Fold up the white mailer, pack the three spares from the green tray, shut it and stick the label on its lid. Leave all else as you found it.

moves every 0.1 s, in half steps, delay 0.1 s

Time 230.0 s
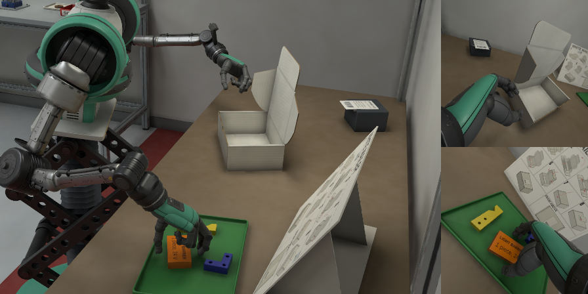C527 R491684489497600499599503510075t514502625i524592626m506592625r490540566l479540559e399659524 L524653668491557419400497509035t515478624i524428626m506428626r490460567l479461560e422636730

hold
hold
Rt501504500i500496500m500495500
hold
Ri500496500m500495500
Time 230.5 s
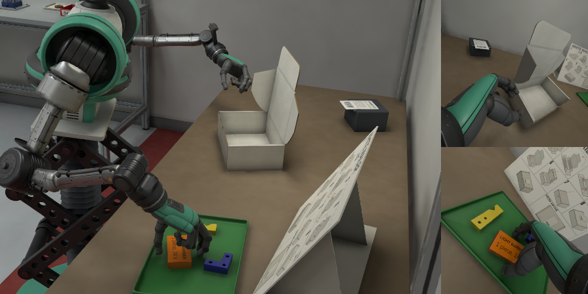C527 R491684489497600499599503510071t515504625i523590626m506590625r490540566l479540559e399659524 L524653668491557419400497509035t515478624i524428626m506428626r490460567l479461560e422637730

Rt500504500i500496500m500495500
Rt500504500i500496500m500495500
Ri500496500m500495500
Rt500504500i500495500m500495500
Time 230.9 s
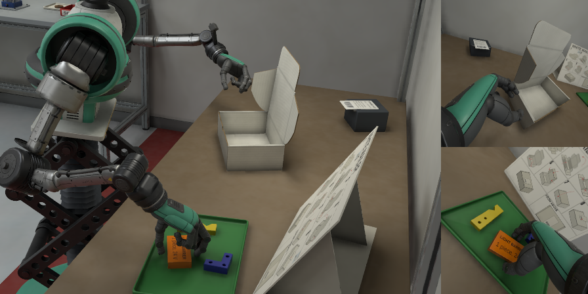C527 R491684489497600499599503510061t515508625i523585626m506583625r490540566l479540559e399659524 L524653668491557419400497509035t515478624i524428626m506428626r490460567l479461560e422637730

Rt500504500i500495500m500495500
Rt500504500i500495500m500495500
Rt500504500i500495500m500495500
Rt500504500i500495500m500495500
